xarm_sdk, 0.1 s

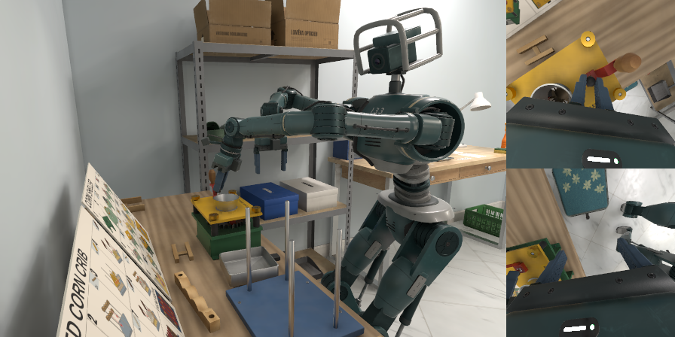R 433 -106 191, 0 -1 -100, -97 -26 0, 94. L 630 -3 164, 31 -17 -94, -48 -88 0, 17. Base. Camera 670 1033 455, -15 -96 -22, -99 15 -2
right.set_servo_cartesian([432.5, -105.6, 191.0, -179.9, -0.4, -75.0])
right.set_gripper_position(729)
left.set_servo_cartesian([629.9, -3.3, 163.9, -179.8, -20.4, -28.8])
left.set_gripper_position(129)
base.move(0.0, 0.0, 0.0)

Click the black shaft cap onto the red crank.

right.set_servo_cartesian([432.5, -105.5, 191.0, -179.9, -0.4, -75.0])
left.set_servo_cartesian([630.8, -3.0, 156.9, -179.8, -20.5, -28.8])
left.set_gripper_position(4)
base.move(0.1, 0.1, 0.0)
